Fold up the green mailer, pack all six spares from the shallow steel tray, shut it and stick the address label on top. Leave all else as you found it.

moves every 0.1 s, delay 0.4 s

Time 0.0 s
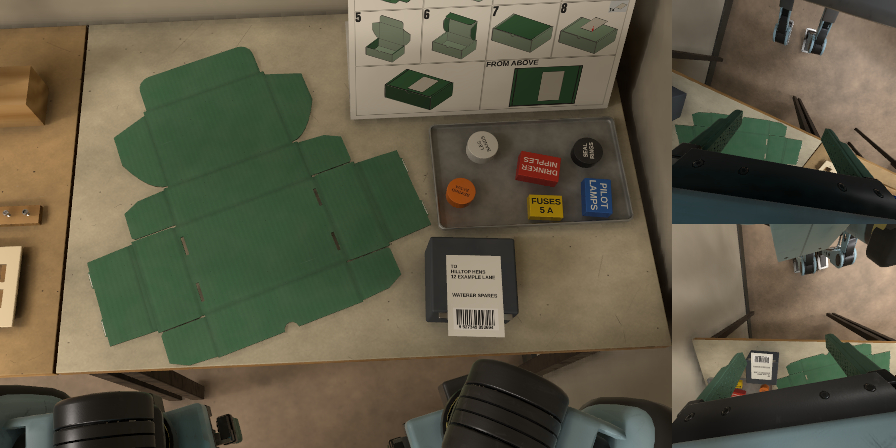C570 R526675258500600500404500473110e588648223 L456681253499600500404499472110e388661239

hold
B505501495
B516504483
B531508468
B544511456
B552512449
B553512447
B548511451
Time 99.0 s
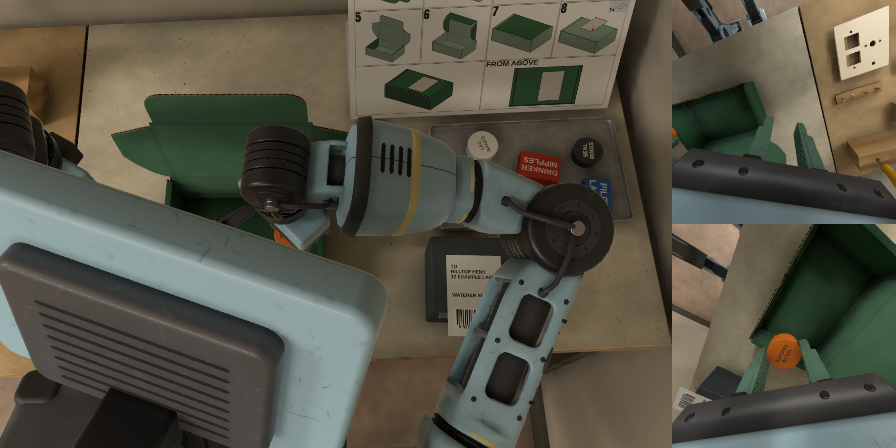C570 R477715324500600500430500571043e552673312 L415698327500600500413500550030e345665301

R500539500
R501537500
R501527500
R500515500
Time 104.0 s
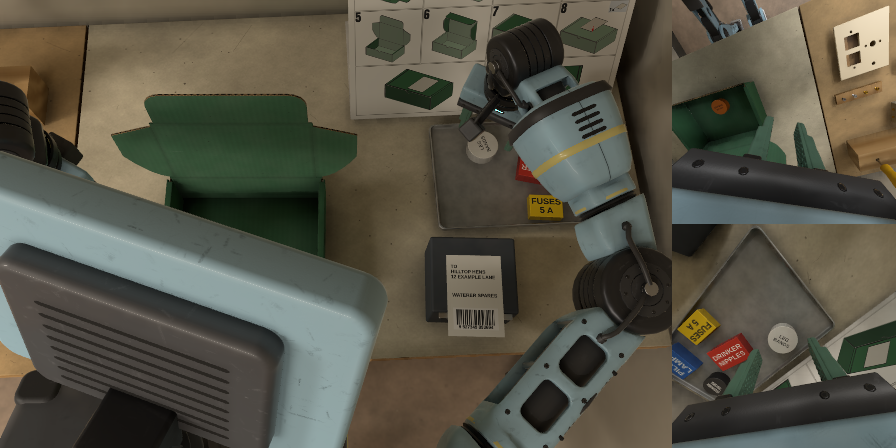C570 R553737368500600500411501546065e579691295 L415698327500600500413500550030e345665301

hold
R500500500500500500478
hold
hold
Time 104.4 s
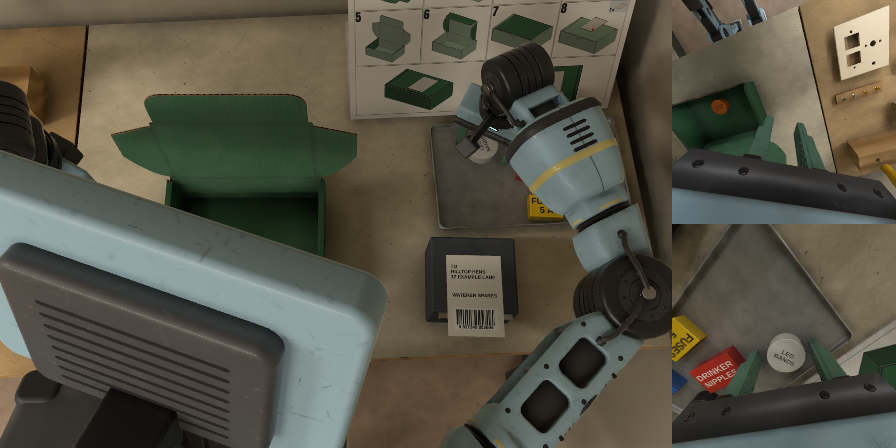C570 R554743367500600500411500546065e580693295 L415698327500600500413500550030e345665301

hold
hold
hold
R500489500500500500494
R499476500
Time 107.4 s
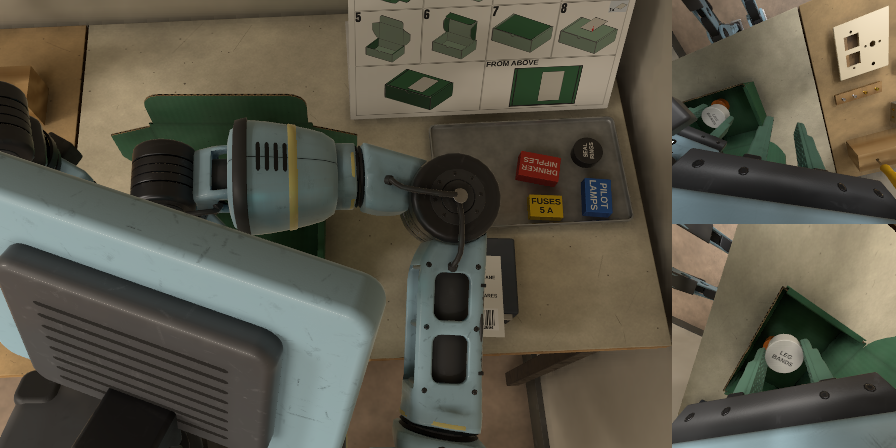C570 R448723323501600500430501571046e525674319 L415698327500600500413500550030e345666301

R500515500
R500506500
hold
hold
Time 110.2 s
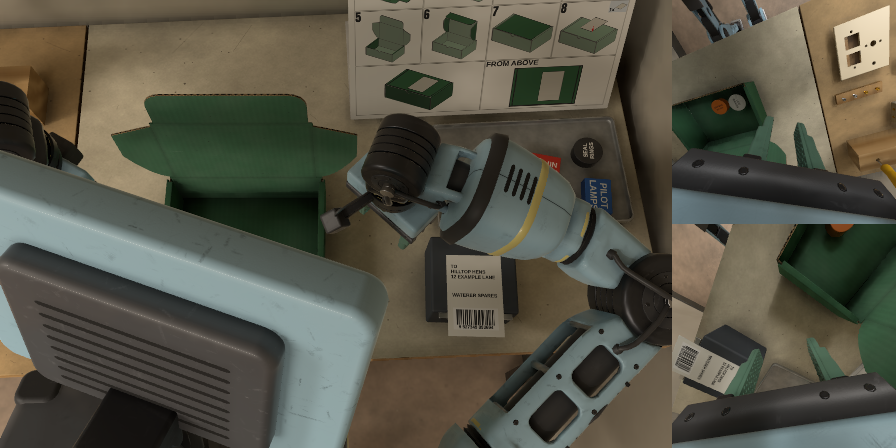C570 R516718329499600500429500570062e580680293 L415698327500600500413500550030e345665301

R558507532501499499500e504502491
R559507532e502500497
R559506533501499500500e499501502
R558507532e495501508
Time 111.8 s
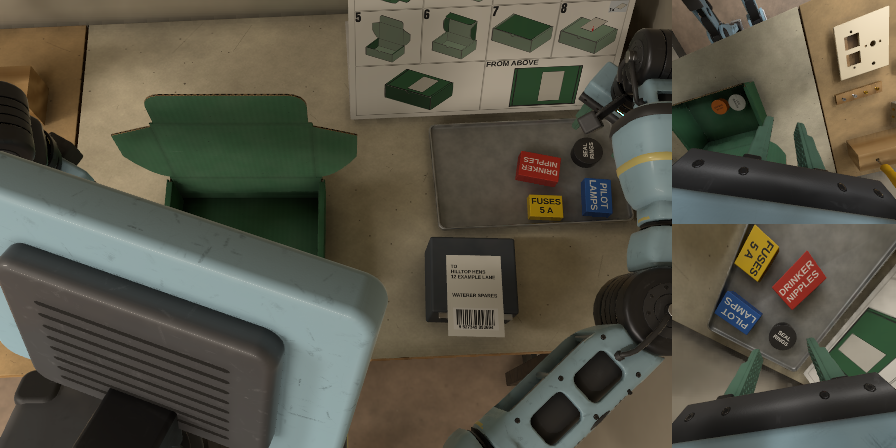C570 R595731366500600500426500568062e583687290 L415698327500600500413500550030e345665301

hold
hold
R499500501
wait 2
R500519498
R500535497
R500530497
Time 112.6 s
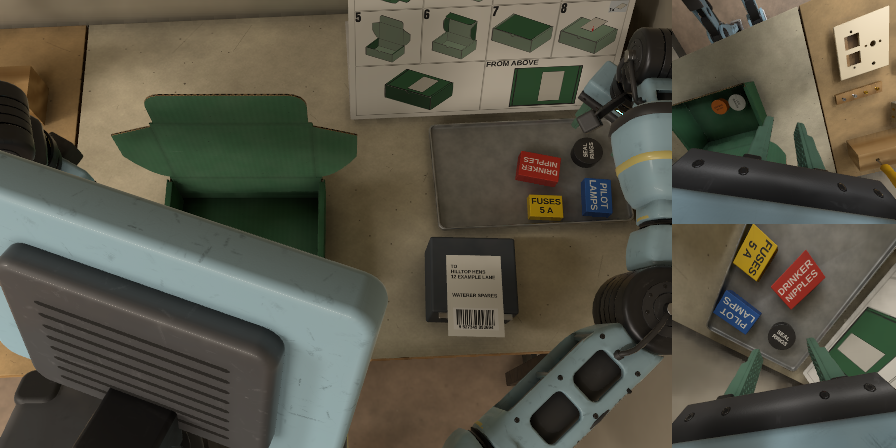C570 R595731366500600500426500568062e583687291 L415698327500600500413500550030e345665301

R500515499
R499505500
hold
R500500500
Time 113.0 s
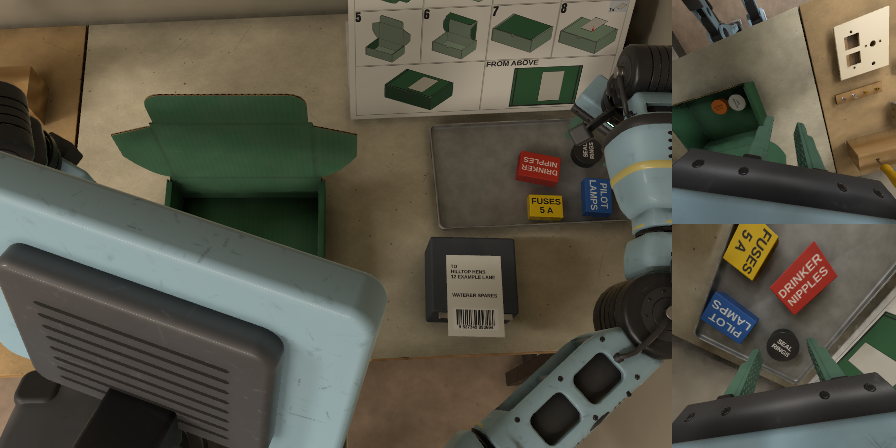C570 R595741365500600500426500568062e584691289 L415698327500600500413500550030e345665301

R501500500500500500478
hold
hold
hold
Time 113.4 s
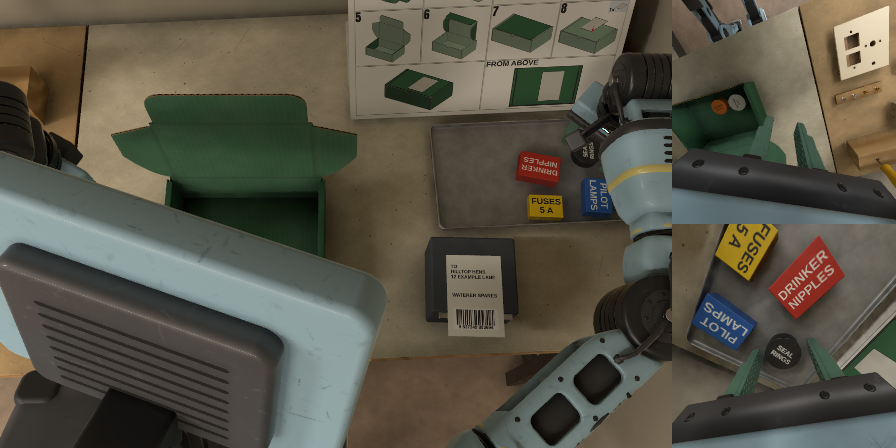C570 R594743365500600500426500568062e585692289 L415698327500600500413500550030e345665301

hold
R500500500500500500494
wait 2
R500490500
R498477499
R490460497
R479451493
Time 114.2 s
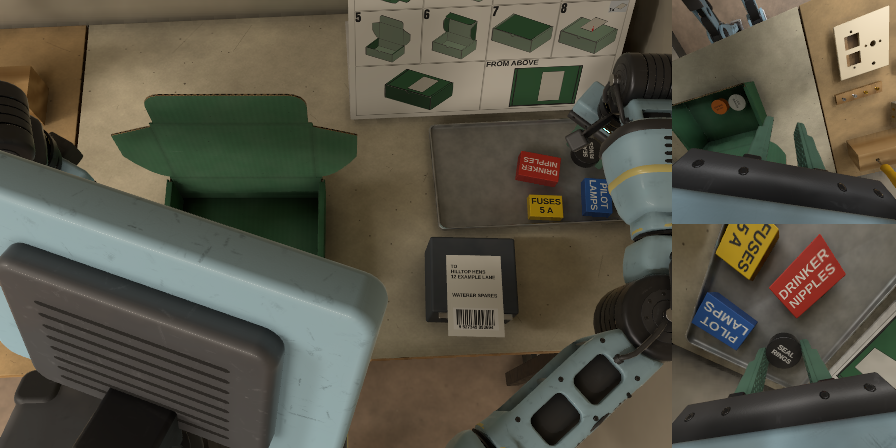C570 R595743365500600500426500568044e585692289 L415698327500600500413500550030e345665301

R465463485e507486489 Le500500500
R453481477499501500500e511494483
R447492472e510499485
R443494471e507500490
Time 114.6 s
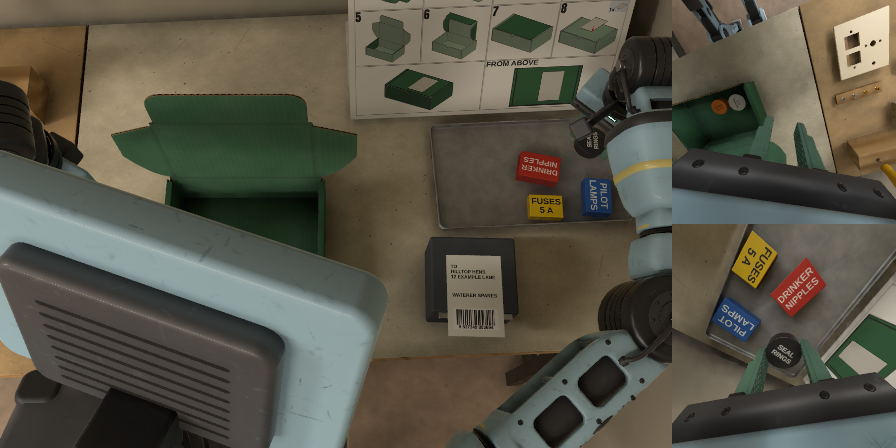C570 R592731365500600500426500568044e585689288 L415698327500600500413500550030e345665301

R441495470499501501500e504499493
R441495470
R442495470499501501500
R441495470499501501500
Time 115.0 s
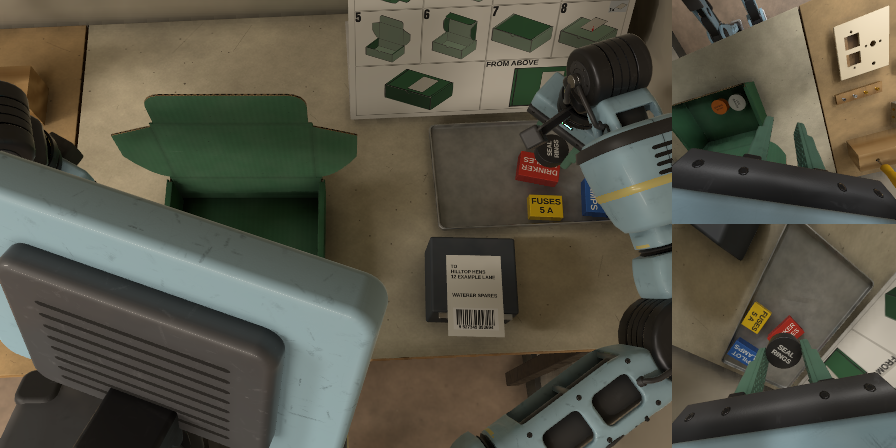C570 R567722354501600501427500568044e589685281 L415698327500600500413500550030e345666301

R441495470499501501500
R441495470499501501500e485490518
R440495471
R440495472499501501500
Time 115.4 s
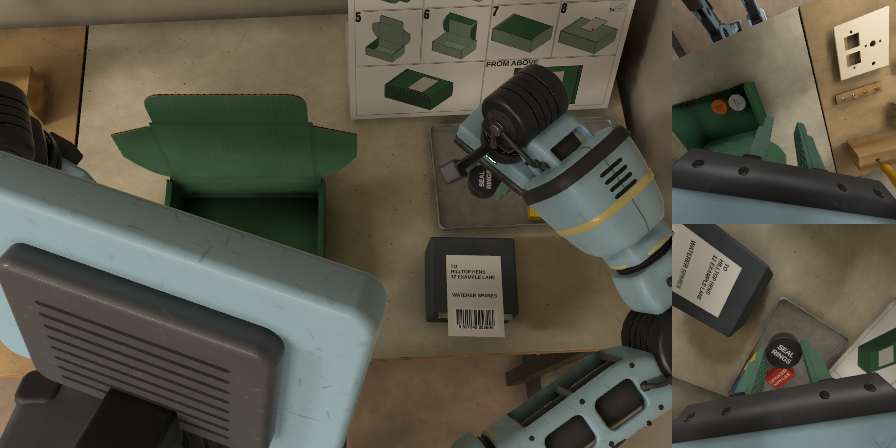C570 R545719343501600501428500570044e589685281 L415698327500600500413500550030e345666301

R439495477
R437497483499501500500e461485534
R435498489
R435499492
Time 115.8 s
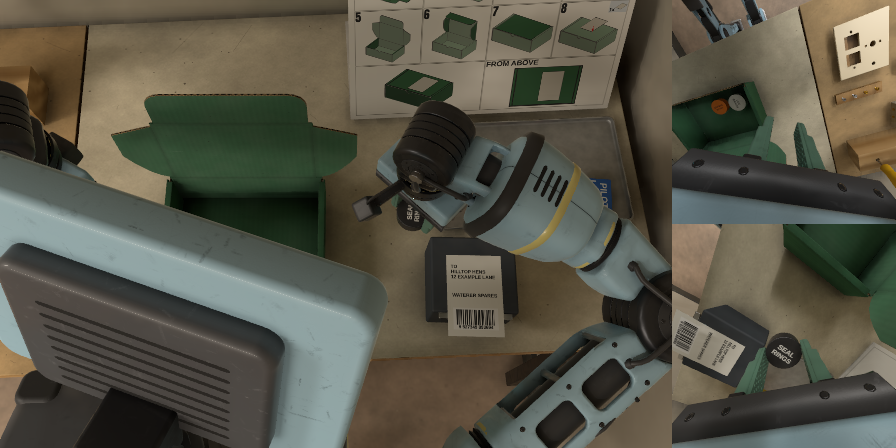C570 R519717330500600501429500570044e584681289 L415698327500600500413500550030e345666301

R445513494
R459530496
R477539499e485515511
R492540500
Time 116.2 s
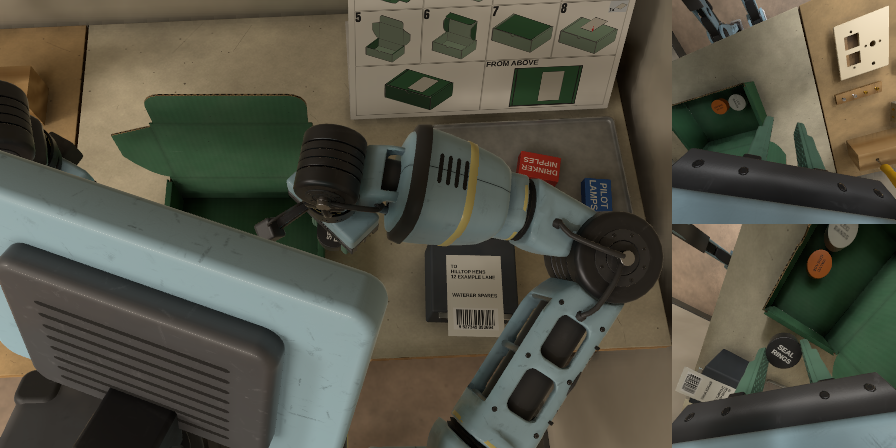C570 R491715324501600500430501571044e567675304 L415698327500600500413500550030e345665301

R500540500500500501500
R501538500
R500529500
R500517500
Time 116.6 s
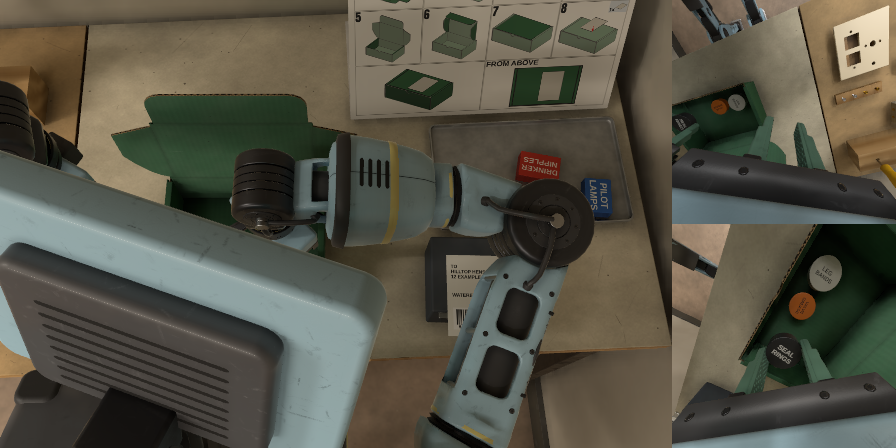C570 R476728323501600500430500571044e552678313 L415698327500600500413500550030e345666301

R500507500
hold
hold
R500501500499500500514
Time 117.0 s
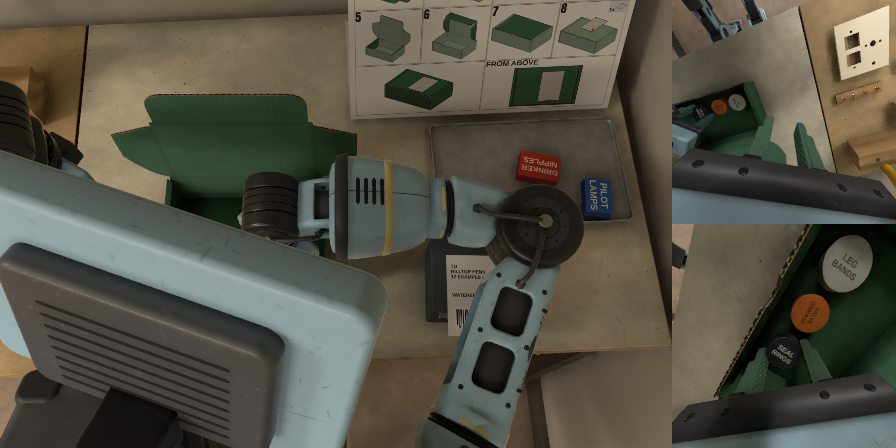C570 R476743323500600500430500571044e553688314 L415698327500600500413500550030e345666301

R500501500499500500509
hold
hold
hold
R500492500
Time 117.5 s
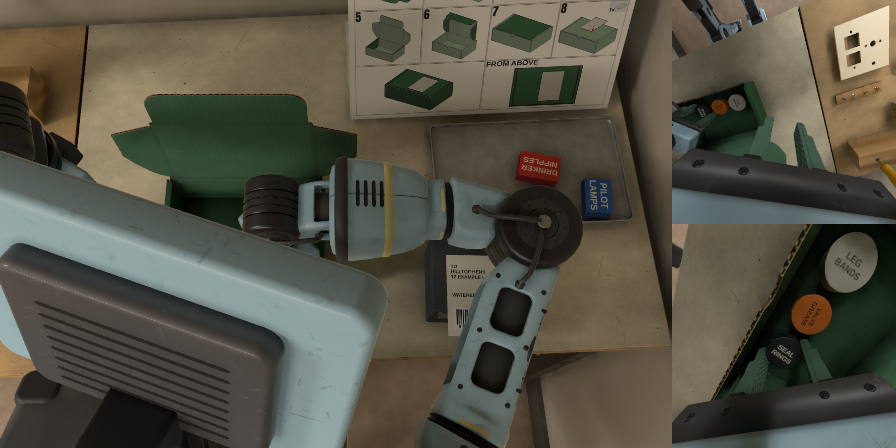C570 R476744323500600500430500571050e553688314 L415698327500600500413500550030e345666301

R501482500
R501467500
R501454501e500473497 Le500500500
R516452504
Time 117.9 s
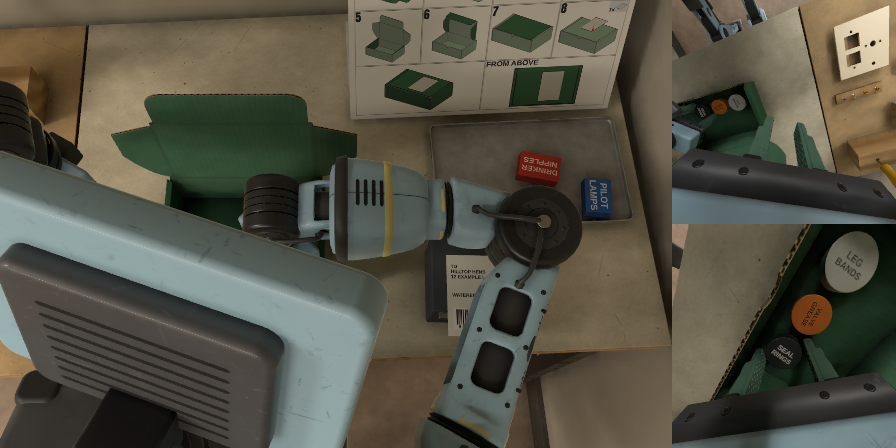C570 R476743322500600500430500571053e553688314 L415698327500600500413500550030e345666301

R537458508500500500503
R556473509
R566490506500499500500e552503465
R570500506500494499500
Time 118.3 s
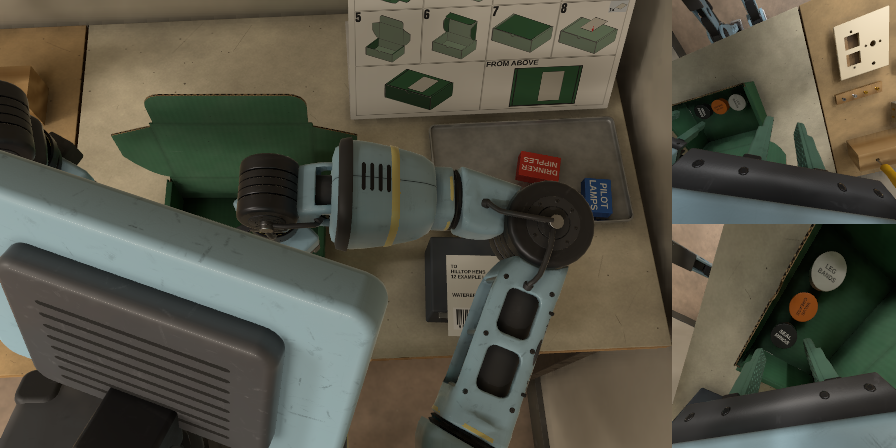C570 R477727323500600500430500571053e553681313 L415698327500600500413500550030e345666301

R571503510501488499500
R569506514501484500500
R569508517500483500500e531512462
R569508519500483499500
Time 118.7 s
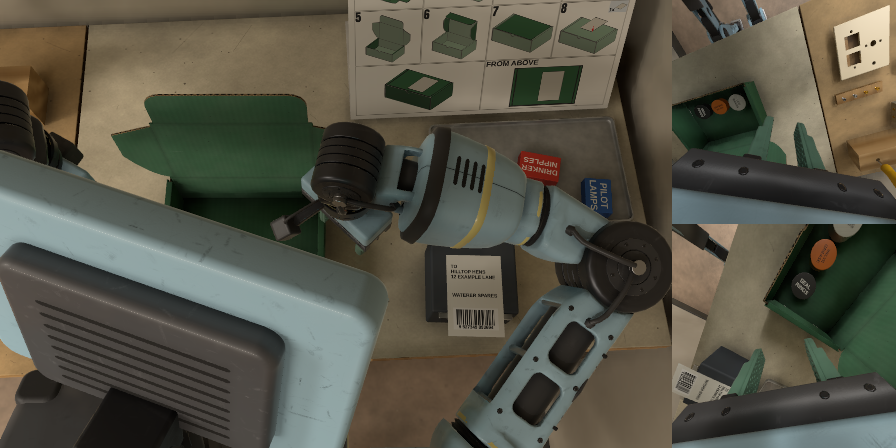C570 R502718326499600500429500570056e571677301 L415698327500600500413500550030e345666301

R569508520501483499500
R569508520501484499500
R569508520501484499500
R569508520501483499500
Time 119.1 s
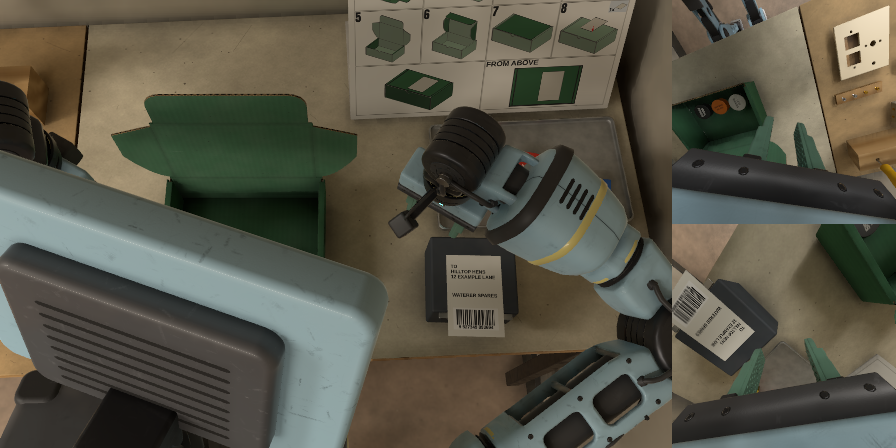C570 R537720333499600500413499549056e590685280 L415698327500600500413500550030e345665301

R569508520501483499500e504501491 Le500500500
R568512519501486499500e502500496
R566515518501489499500e499502502
R547516512501493498500
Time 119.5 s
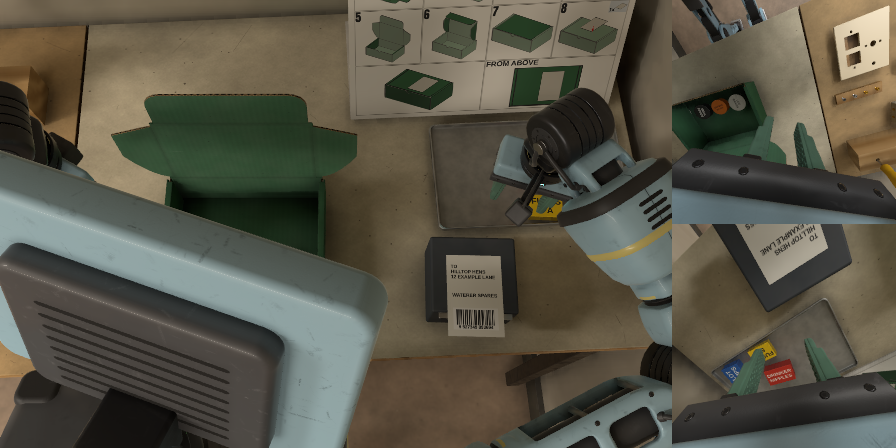C570 R564723339499600500404499528056e595688272 L415698327500600500413500550030e345665301

R523513506
R507508502
R501503501
hold
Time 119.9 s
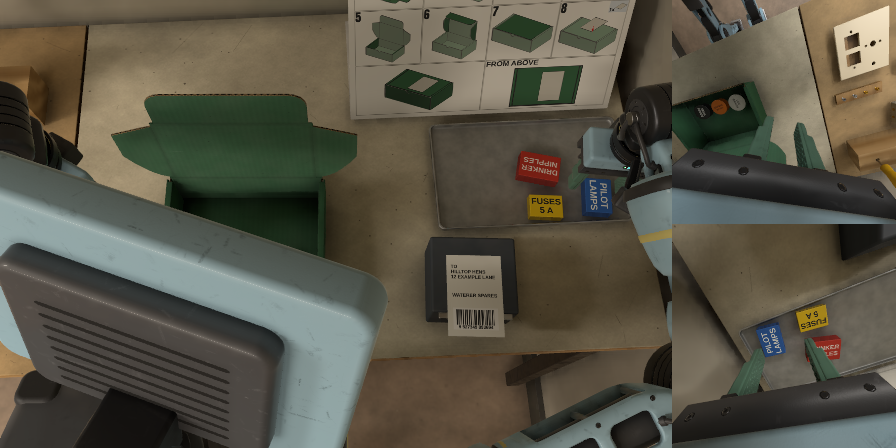C570 R593729346499600500400499509056e596689270 L415698327500600500413500550030e345666301

hold
hold
R500516499500501500500
R500531498500502500500
R500527497
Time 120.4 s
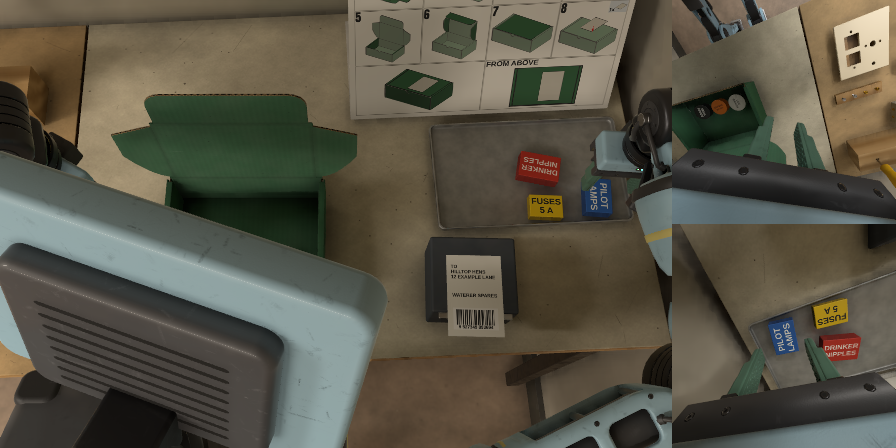C570 R596732346500600500400500508056e596690270 L415698327500600500413500550030e345665301

R500514498
R500505499
R500502500
hold
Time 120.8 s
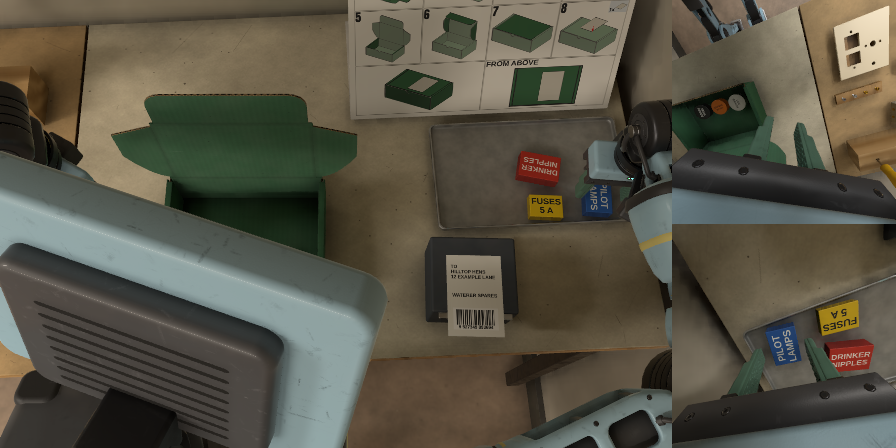C570 R596740346500600500400500510056e596692269 L415698327500600500413500550030e345665301

R500500500500500500478
hold
hold
hold
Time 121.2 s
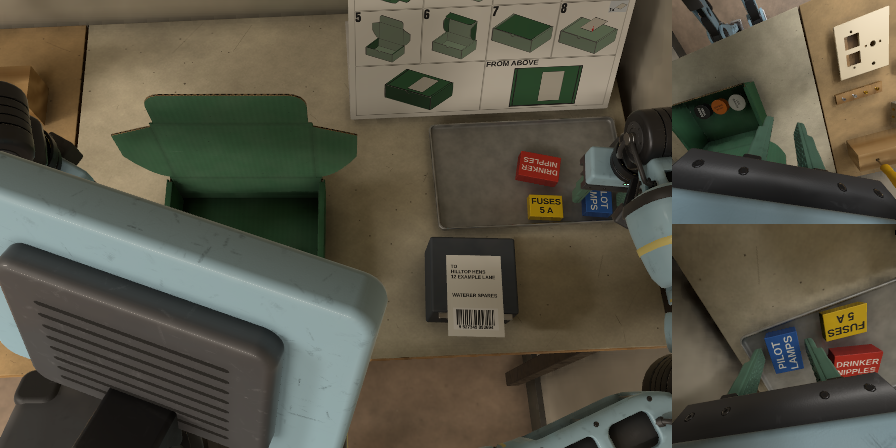C570 R596742346500600500400500510056e596693268 L415698327500600500413500550030e345665301

hold
R500500500500500500493
R500500500500500500504
hold
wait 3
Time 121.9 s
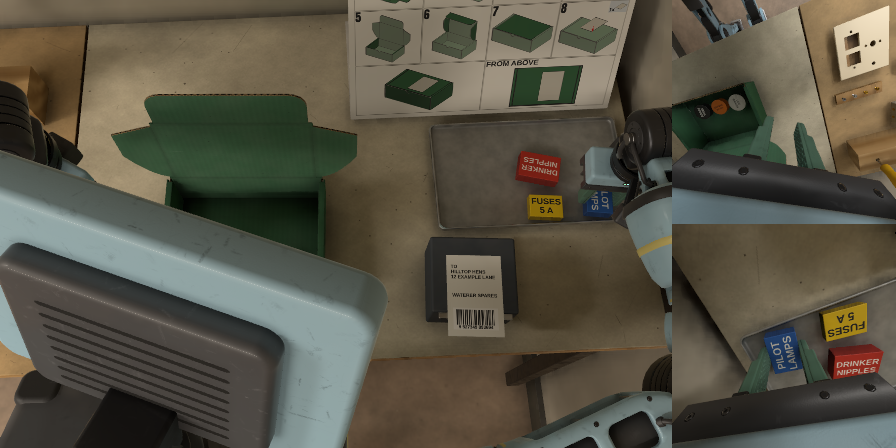C570 R596742346500600500400500510039e596693268 L415698327500600500413500550030e345665301

R500489500
R498476500
R489462498
R476454495
R459466491499499500500
R446483486e500494501
R440492484499498501500e499495501 Le501499500
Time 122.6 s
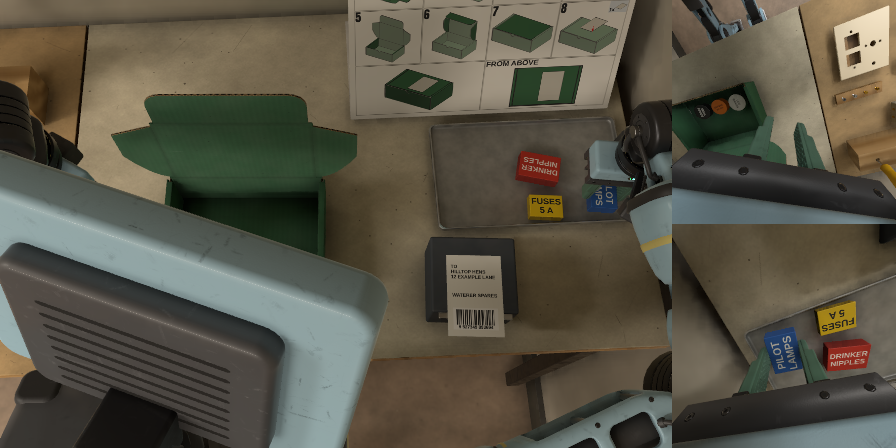C570 R595735345500600500400500510039e596692268 L415698327500600500413500550030e345665301

R438495484e497496506
R438495484499498501500e494497513
R438494484e492495516
R437495483499498501500e489493520
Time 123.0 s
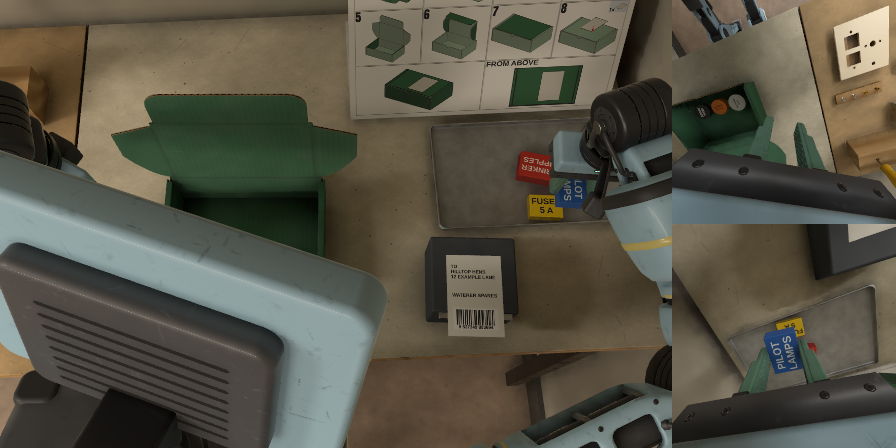C570 R576722341501600500400501509039e596688269 L415698327500600500413500550030e345665301

R437495484499498501500
R438496484499498500500
R438495484500498501500
R438495486500498501500e473489533
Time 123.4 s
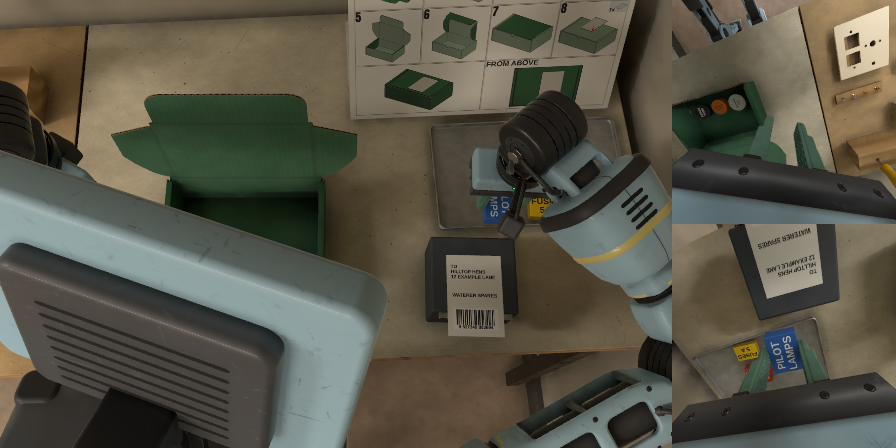C570 R545719334500600500400500505039e592685276 L415698327500600500413500550030e345665301

R437495490499498501500e465486537
R438496502e458488539
R439498514e452492539
R440498520e447493536
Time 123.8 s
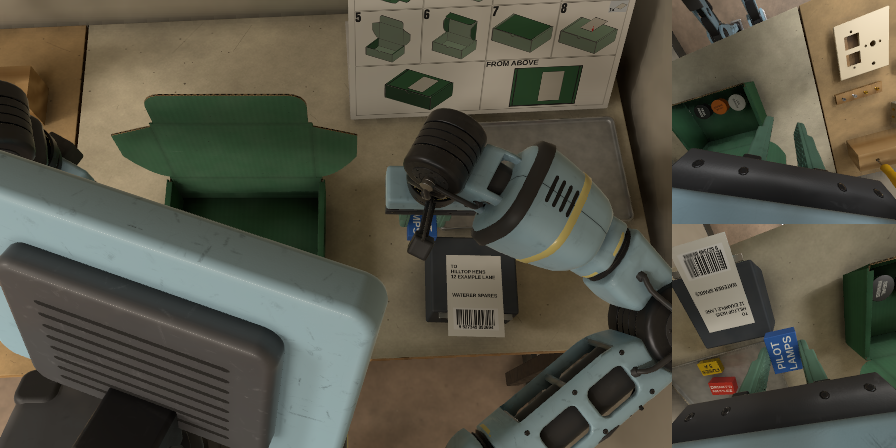C570 R521717329500600501400500503039e586683286 L415698327500600500413500550030e345665301

R443501522e448495530
R453516519e459504522
R467533513e472513515
R483539507
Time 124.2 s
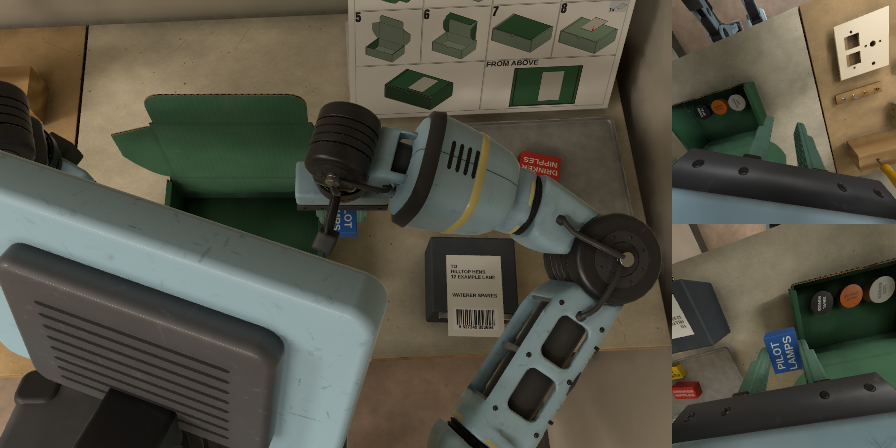C570 R491715333500600499400500501039e562677307 L415698327500600500413500550030e345665301

R496538503
R501537501
R501535501
R500525500
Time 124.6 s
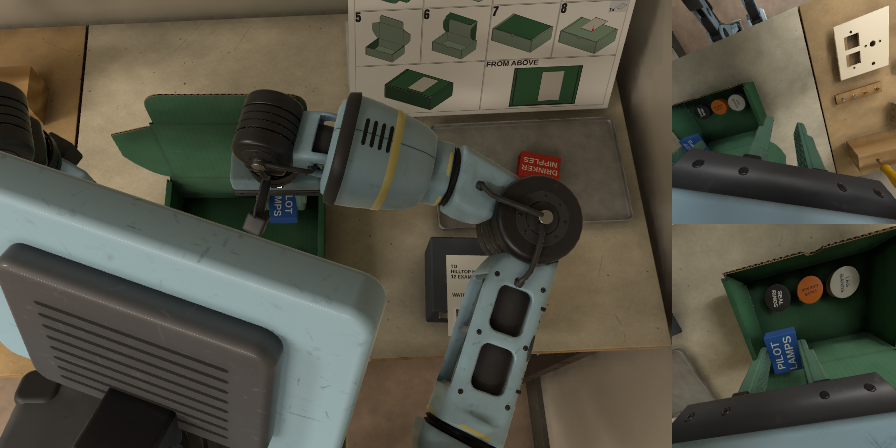C570 R476725339500600500400500501039e550679314 L415698327500600500413500550030e345665301

R500514500
R500506500
hold
hold
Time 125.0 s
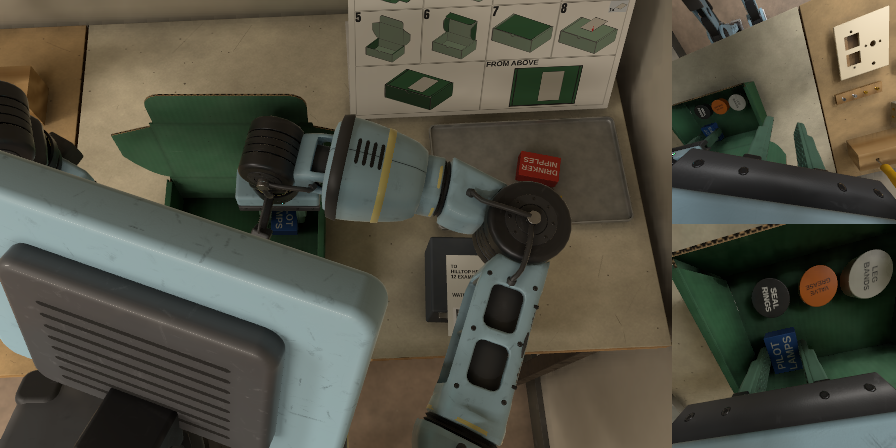C570 R476740339500600500400500501039e550688315 L415698327500600500413500550030e345665301

R500501500499500500514
R500501500499500500509
hold
hold
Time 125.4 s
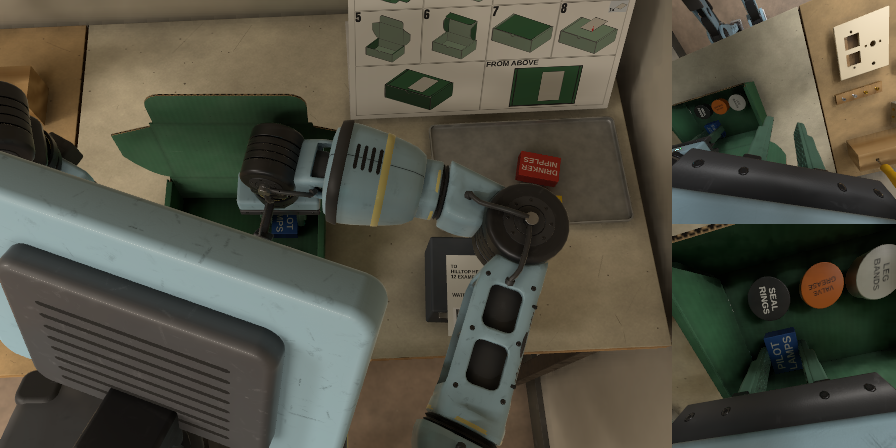C570 R476742339500600501400500501039e550690316 L415698327500600500413500550030e345665301

R500498500
R500490500
R500480500
R500466500e498480499
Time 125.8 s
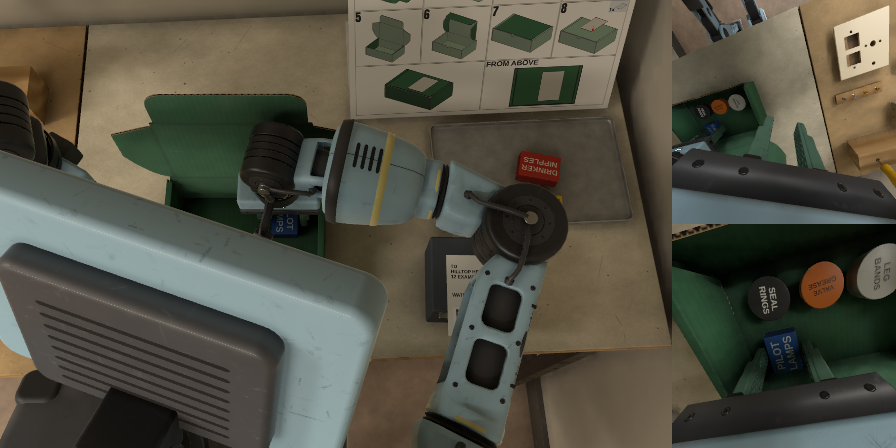C570 R476743339500600500400500501048e550690316 L415698327500600500413500550030e345665301

R503457498e501475497
R517456491
R533462484500499500512
R548477480
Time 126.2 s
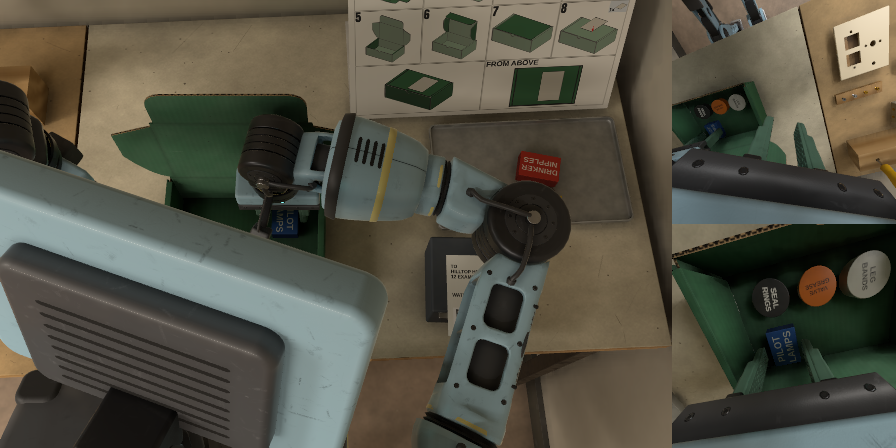C570 R476736339500600500400500501048e549688315 L415698327500600500413500550030e345665301

R557491480500503500500
R561500485500518499500e551503464
R562503492499533499500e548502460
R560505507499540500500
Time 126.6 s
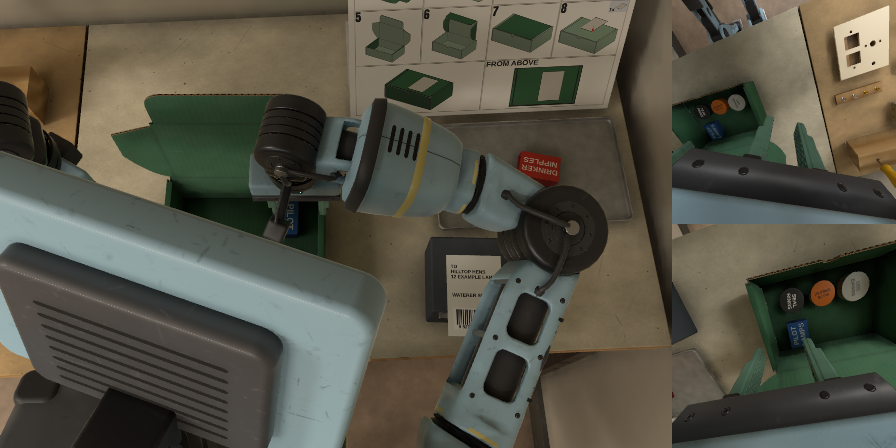C570 R485719334500600500400500500059e556679311 L415698327500600500413500550030e345665301

R558507521499542500500
R557509529499542500500
R555508531500542500500
R555508531500542499500
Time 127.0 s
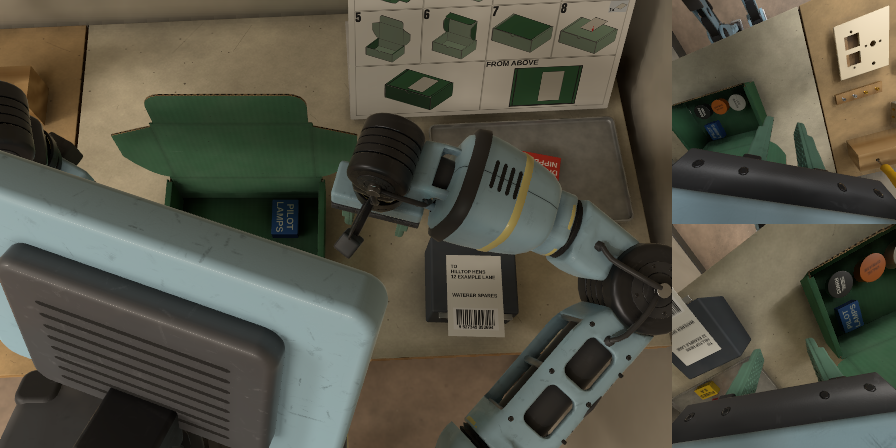C570 R512718329500600501406499534060e577679296 L415698327500600500413500550030e345665301

R555508531500541499500e506502491
R555509532500541500500e504501494
R556509532500540500500e501502499
R555513530500534500500e499505503
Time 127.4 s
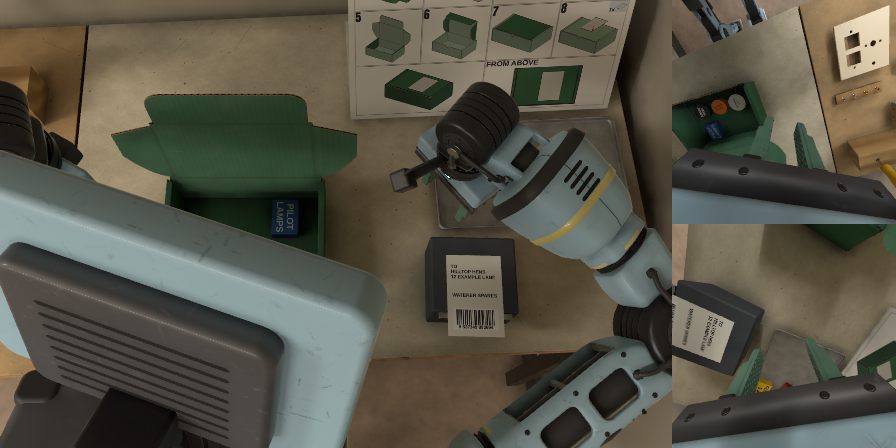C570 R537722341499600500445500584060e587684285 L415698327500600500413500550030e345665301

R551516527500527499500e497504505
R534515517501515499500
R516511507
R505506501
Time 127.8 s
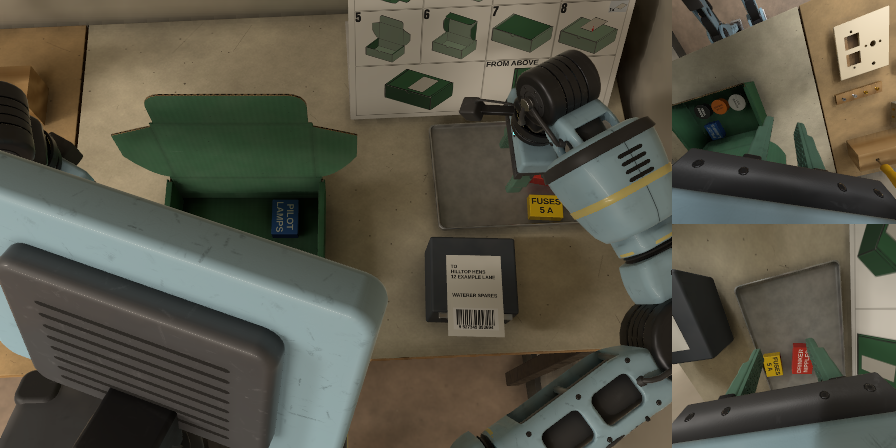C570 R562726353499600499503501600060e589685282 L415698327500600500413500550030e345665301

hold
hold
R500500501500500500500
hold
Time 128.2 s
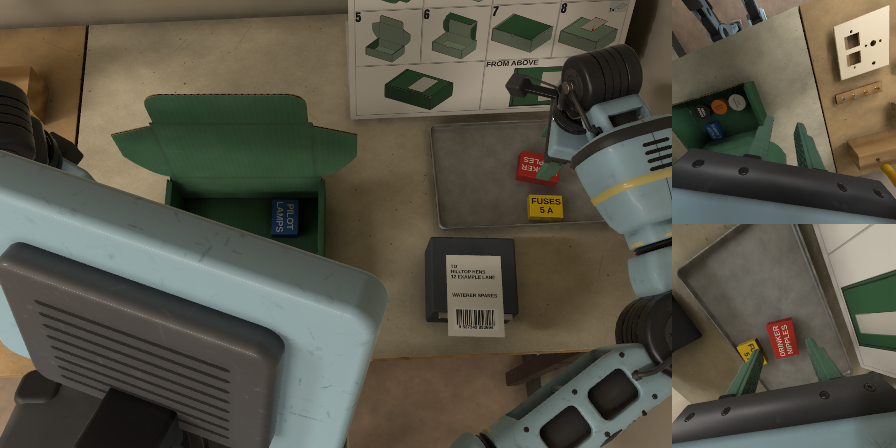C570 R575731359500600500522500598060e588687283 L415698327500600500413500550030e345665301

hold
R499519500
R499535499
R500530499
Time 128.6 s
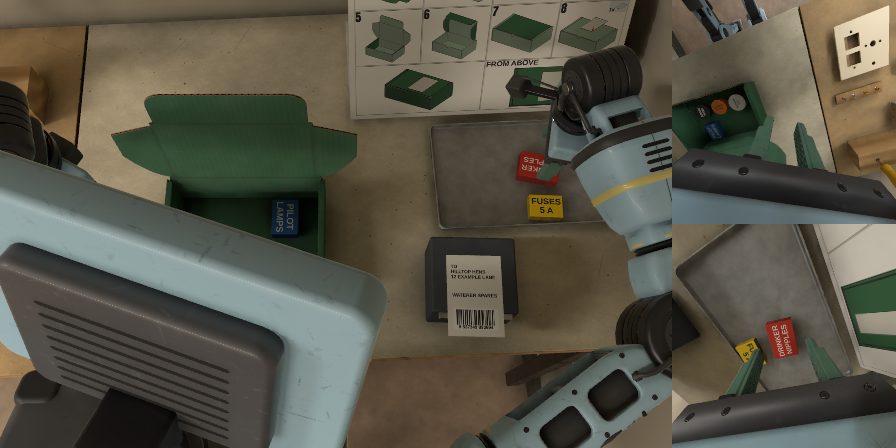C570 R575731359500600500522500598060e588687283 L415698327500600500413500550030e345665301

R500515500
R499506500
hold
hold
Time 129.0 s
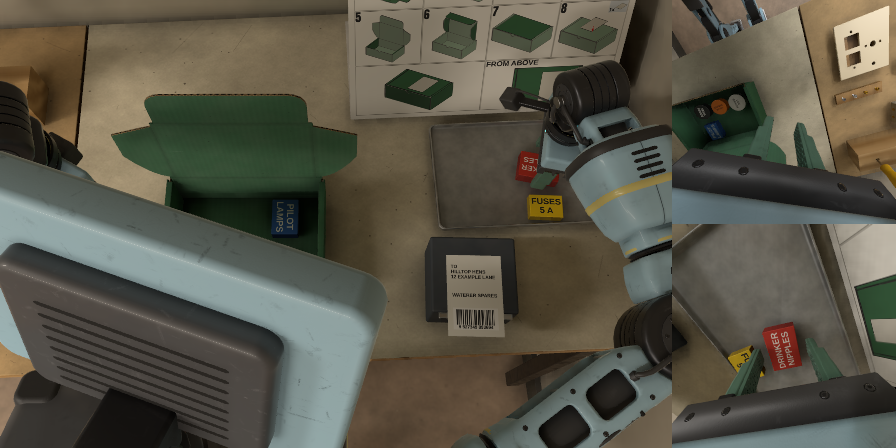C570 R575742359500600500522500598060e589690283 L415698327500600500413500550030e345665301

R500500500500500500478
hold
hold
hold
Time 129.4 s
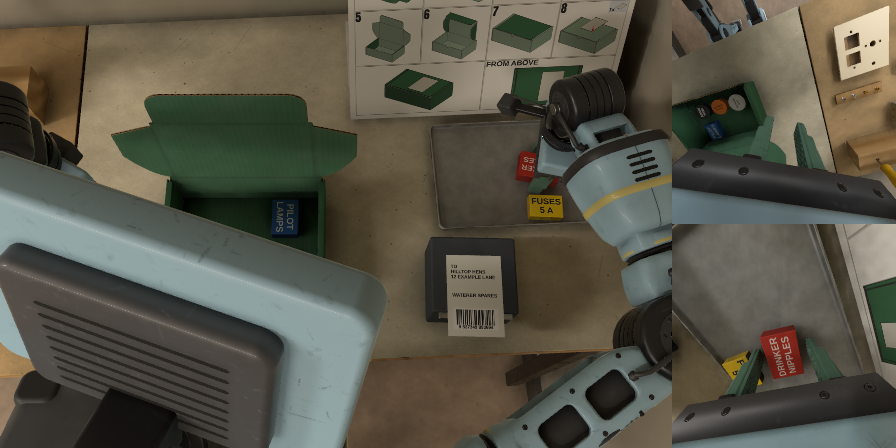C570 R575743359500600500522500598060e589691283 L415698327500600500413500550030e345665301

hold
R500499500500500500494
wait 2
R500500500
R500499500
R500490500
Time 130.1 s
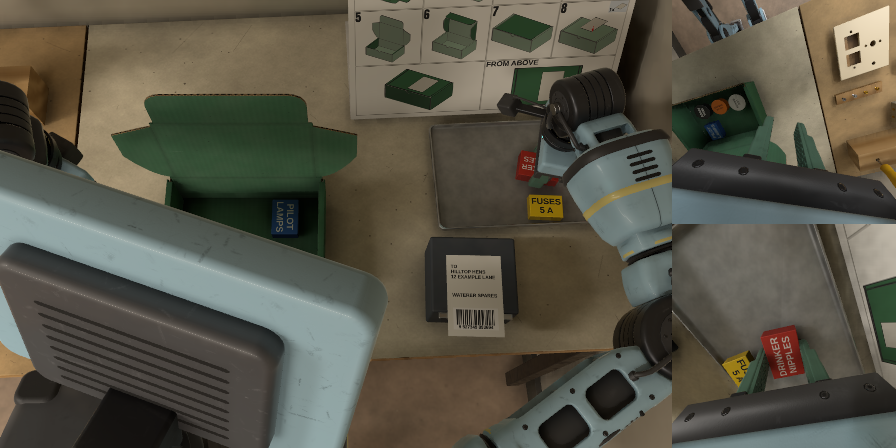C570 R575743359500600500522500598041e589691283 L415698327500600500413500550030e345665301

R499477500
R491461497
R480452493500498500500
R465462484500488500500
R453480474499476499500e501491496
R447490470499470500500e501493497
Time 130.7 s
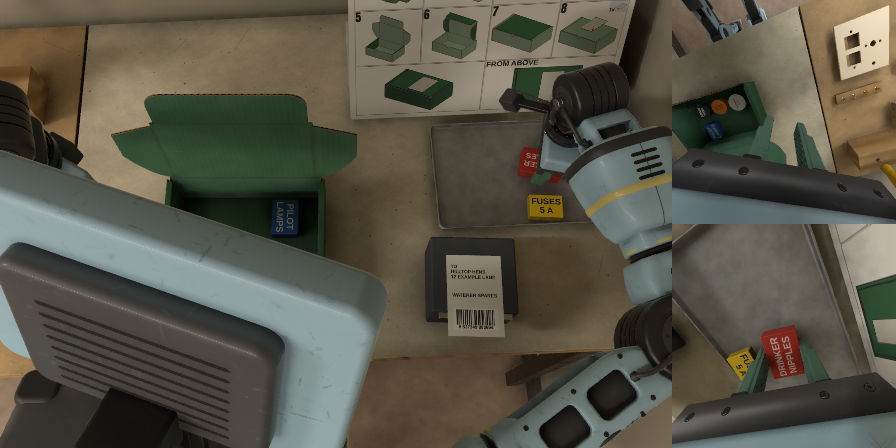C570 R574738359500600500522500598041e589689283 L415698327500600500413500550030e345665301

R445492469499468500500
R445494469499467500500
R444494469500467500500
R444494469500467501500
